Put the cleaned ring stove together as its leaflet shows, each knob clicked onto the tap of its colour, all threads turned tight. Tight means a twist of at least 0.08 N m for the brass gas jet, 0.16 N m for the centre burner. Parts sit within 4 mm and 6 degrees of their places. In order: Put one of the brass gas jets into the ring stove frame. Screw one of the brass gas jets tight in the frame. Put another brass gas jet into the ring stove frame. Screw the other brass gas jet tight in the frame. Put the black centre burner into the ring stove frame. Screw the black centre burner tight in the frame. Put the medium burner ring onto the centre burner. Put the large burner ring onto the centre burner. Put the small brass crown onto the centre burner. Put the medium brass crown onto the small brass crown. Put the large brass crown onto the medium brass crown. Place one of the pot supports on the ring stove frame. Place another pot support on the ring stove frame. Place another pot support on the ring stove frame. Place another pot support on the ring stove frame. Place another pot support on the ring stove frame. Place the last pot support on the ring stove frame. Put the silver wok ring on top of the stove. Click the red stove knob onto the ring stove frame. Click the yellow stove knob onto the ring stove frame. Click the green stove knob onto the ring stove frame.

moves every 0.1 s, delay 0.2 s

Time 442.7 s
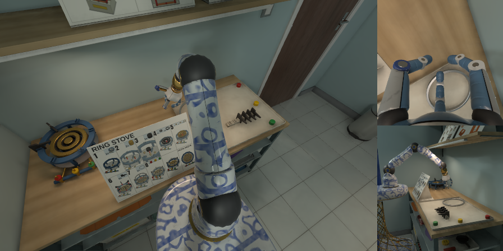C552 R472663418463591519549502587037t500473647i523513646m477513647e507560340

R525501499499504499500
R536501499498505498500
R542501499497506498500
R548501499497507498500
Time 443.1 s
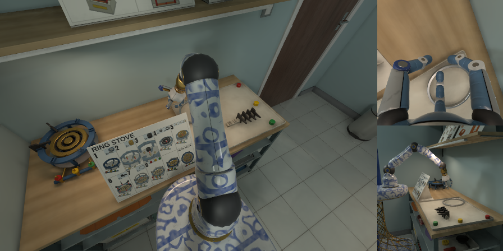C552 R480663418465592519553503585037t500473647i523513646m477513647e510559340

R553501498497508497500
R554502497497508497500
R554502498497508497500
R554502499498509498500
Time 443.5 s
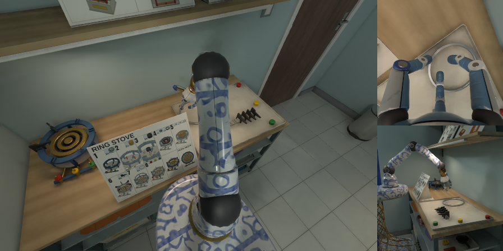C552 R502664417470594519562504578037t500473647i523513646m477513647e517558340

R554501499498509497500
R554501498498508497500
R554502498497508497500
R554502498498509497500
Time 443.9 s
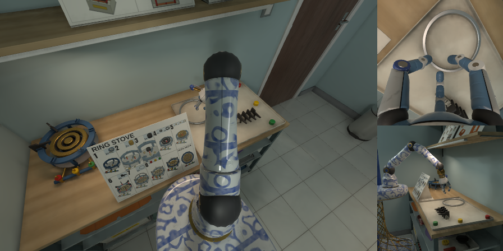C552 R524665417476595519571504570037t500473647i523513646m477513647e524558340

R554502498498509497500
R553501498498508497500
R554502498498508497500
R553503499499509497500
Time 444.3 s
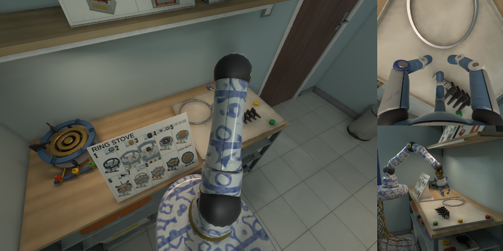C552 R547665416482597519580504560037t500473647i523513646m477513647e532561342

R553502498499509497500
R550503498499508498500
R545504499499507498500
R537506499500506498500
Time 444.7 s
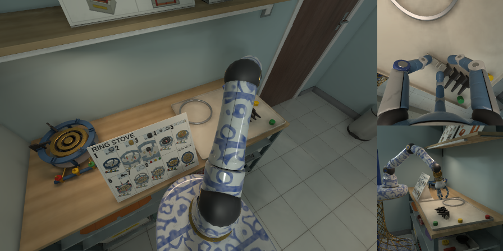C552 R569667415487597518586502550037t500473647i523513646m477513647e540566343

R528508499500505498500
R518510499
R507511500500501499500
R501508500
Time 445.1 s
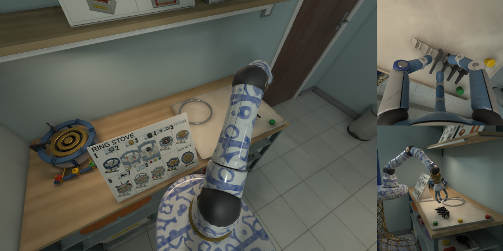C552 R582670415490598518590501544037t500473647i523513646m477513647e546571345

hold
R500500500
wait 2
R500507500
R499515500500499500500
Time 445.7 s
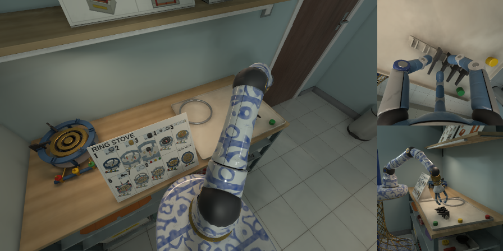C552 R582672415491598519590500544037t500473647i523513646m477513647e546572345

R499521500
R499522499500498500500
R500519499
R500515500
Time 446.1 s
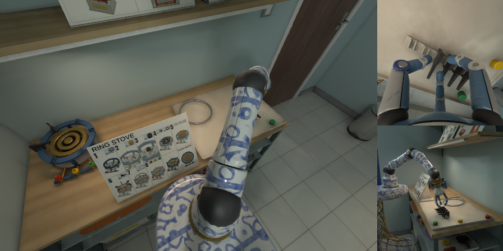C552 R582680415490598518589500545037t500473647i523513646m477513647e547576347

R500508500
hold
hold
hold
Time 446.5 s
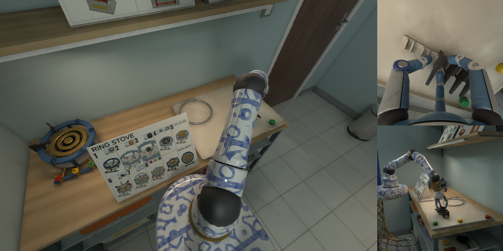C552 R582684415490598518589500546037t500473647i523513646m477513647e548578348

R500500500500499500500t500505500i496498500m505498500
R500501500
Rt500505500m505497500
R499501500t500505500i496498500m504497500
R499501500t500505500i496498500m504497500
R500501500t500505500i496498500m505497500
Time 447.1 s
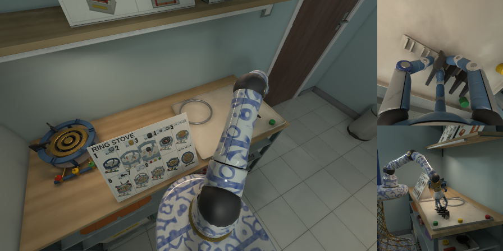C552 R582684415490598518588500547027t500478647i519511646m482511647e548579348

R500501500t500505500i496498500m505497500
R500501500t500505500i496498500m505497500
R499502500t500505500i496498500m505497500
Rt500503500i496497500m501499499
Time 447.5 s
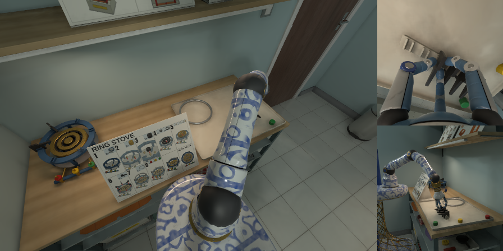C552 R582684415490598518588500547016t500485647i515509646m486508647e548579348

Rt500500499i496497500
R500500500t500499499i496496500
Ri495496500
Ri495496499
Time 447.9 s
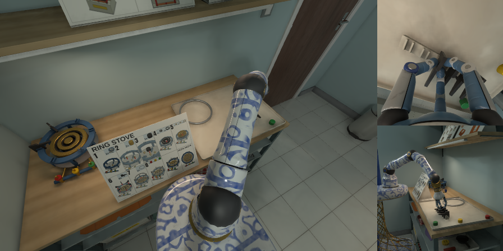C552 R582685415490598518588500547012t500486647i511508647m488508647e548579348

Ri494496499
Rt500505498i494495496m504497498
Rt500512495i486490490m513492493
Rt500518490i479486482m521488486
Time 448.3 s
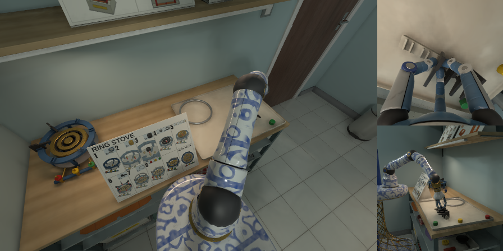C552 R582685415490598518588500547010t500484647i507506648m488507646e548579348

Rt500519489i479485482m520488485
Rt500519489m519488486
hold
hold
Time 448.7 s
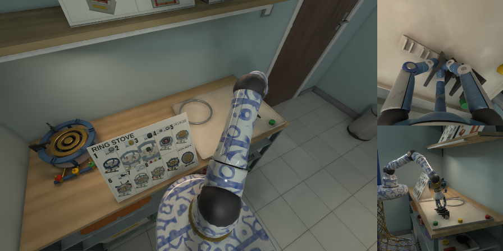C552 R582685415490598518588500547003t500487646i504505645m493505644e548579348

hold
R500496500
R500493500
R500490500
R500488500
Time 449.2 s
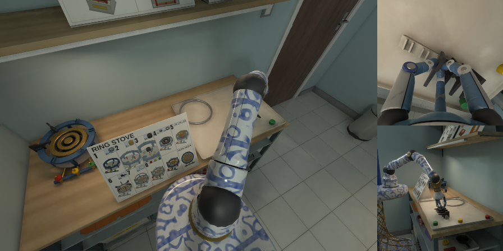C552 R582684415490598518588500547003t500487646i504505645m493505644e548579348

R500486500
R499485500
R494485500500499500500
R488485502500496499500
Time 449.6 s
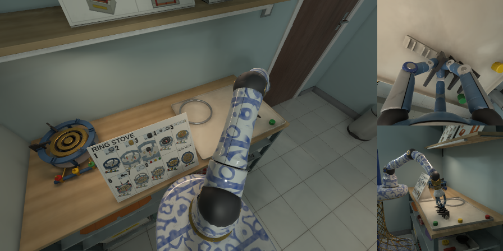C552 R582679415490598518588500547003t500487646i504505645m493505644e547576347

R477487504500491499500
R466491505499488499500
R457493507499485499500
R452493508499482498500
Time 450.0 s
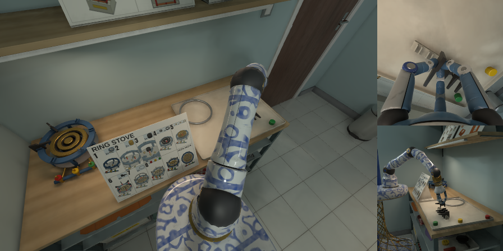C552 R573674417490598517583499556003t500487646i504505645m493505644e542571346

R449493508499481498500
R448494507499481499500
R449495507499481499500
R449494506500481499500
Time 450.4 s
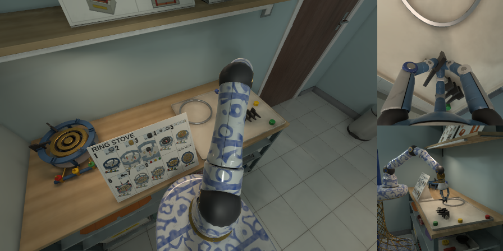C552 R552671420488598513565498576003t500487646i504505645m493505644e533568346

R448494504500482500500
R449494500499482500500
R449494496499481500500
R449493492500481500500
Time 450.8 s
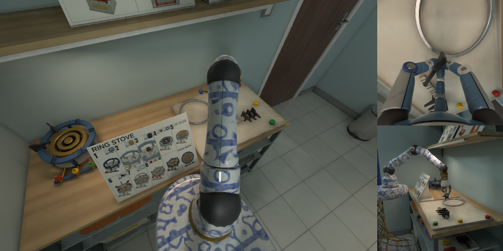C552 R530669421486599509543498590003t500487646i504505645m493505644e524567346

R450493487500481500500
R452494483500482500500
R452493480500481501500
R454493478500481501500e481487488
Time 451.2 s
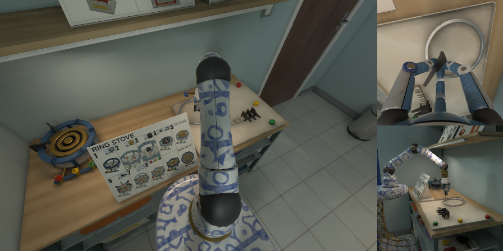C552 R510667416485599506517497598003t500487646i504505645m493505644e516562343

R457493477500482501500e482489488
R459494478500484501500e485490489
R465495481500486501500e490493491
R471495485500488501500e492494494
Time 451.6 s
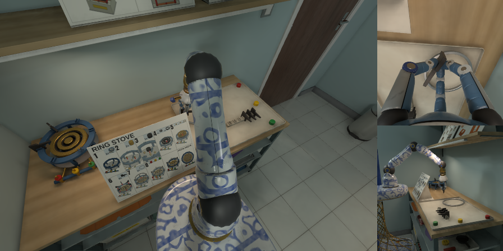C552 R491664407483599502491496600003t500487646i503505645m493505644e509557338

R479497489499491501500
R485497492500494501500
R492499496500497500500
R497499498
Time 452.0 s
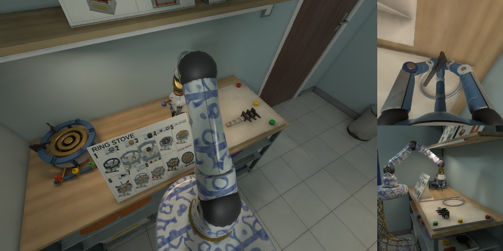C552 R482663401482598500478496597003t500487646i503505645m493505644e507556336

hold
R501499500
hold
hold
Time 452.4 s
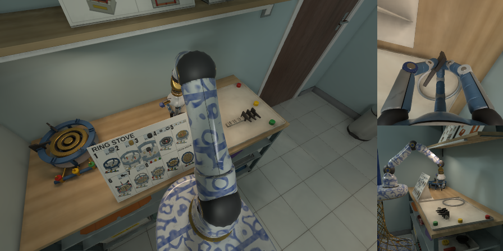C552 R481663401482598500477496597003t500487646i503505645m493505644e506556336

hold
B500503500
B501510500
B501519500
B501526500
B501533500
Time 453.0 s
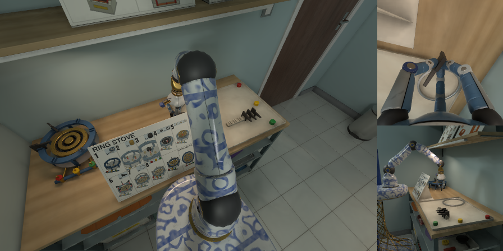C552 R481663401482598500477496597003t500487646i503505645m493505644e504556335

B502539500
B503546500
B503550500
B503555500
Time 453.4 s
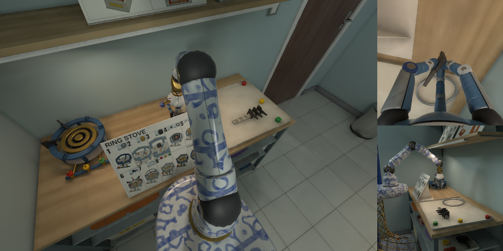C552 R481663401482598500477496597003t500487646i503505645m493505644e504556335

B503557500
B503560500
B503561501
B503561501
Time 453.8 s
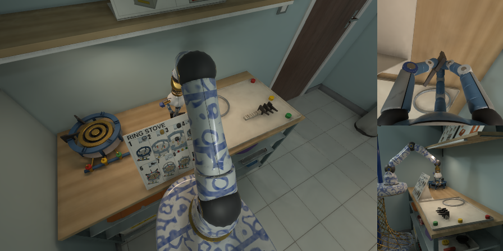C552 R481663401482598500477496597003t500487646i503505645m493505644e503556334

B503559500
B503558500
B503555500
B503550500
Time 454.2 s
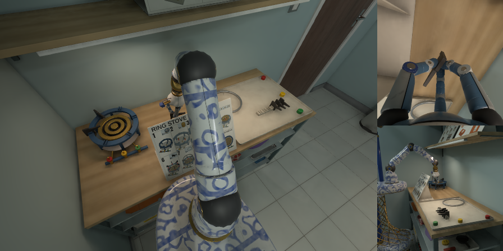C552 R481663401482598500477496597003t500487646i503505645m493505644e503556334

B502544500
B502538500
B502533500
B502525500
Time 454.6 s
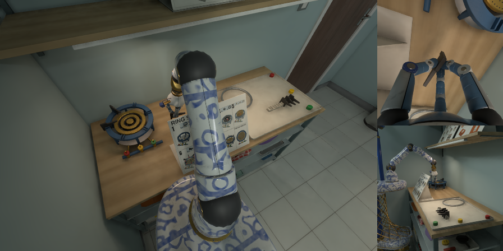C552 R481663401482598500477496597003t500487646i503505645m493505644e504556335

B501518500
B500510500
hold
hold
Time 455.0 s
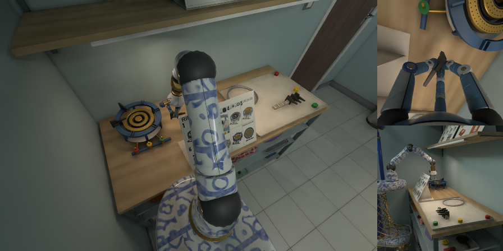C552 R481663401482598500477496597003t500487646i503505645m493505644e506556335

hold
R495493498500497500500
R489488494500493501500
R480488490501486501500
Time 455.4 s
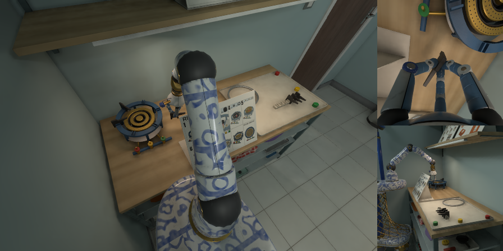C552 R481663401482598500477496597003t500487646i503505645m493505644e506555335

R472491486501479502500
R462492482501472503500
R457493479501469504500
R454494477502467505500
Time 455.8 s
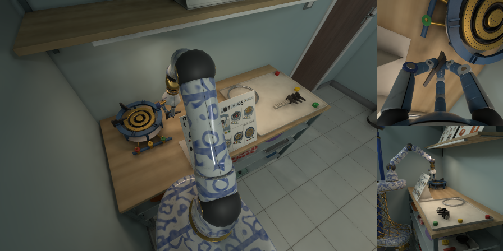C552 R471659396481598497455494589003t500487646i503505645m493505644e504553333

R454495477502467505500
R454494477502467506500
R454495477503467507500
R456496479503468507500
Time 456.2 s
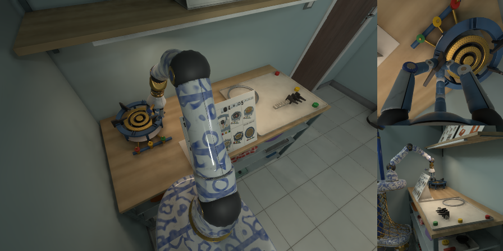C552 R452656387478597489420488559003t500487646i503505645m493505644e500554333

R460498480502471507500
R465500483502476506500
R473503486502481505500
R484507492502488504500
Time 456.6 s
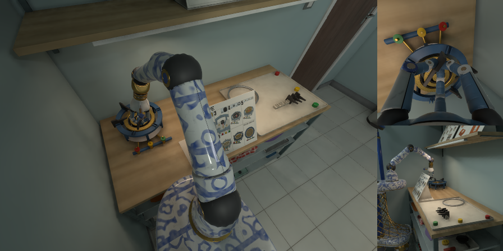C552 R434655378475595483404479518003t500487646i503505645m493505644e496558334

R493510496501495502500
R498507499500499501500
hold
hold
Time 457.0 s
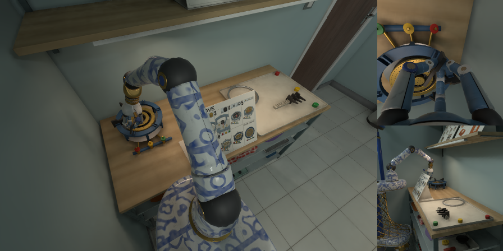C552 R428658375474595481403475504003t500487646i503505645m493505644e494560336

hold
R500501500
R500503500501499499500
R499504499501498498500
R499504499502498498500
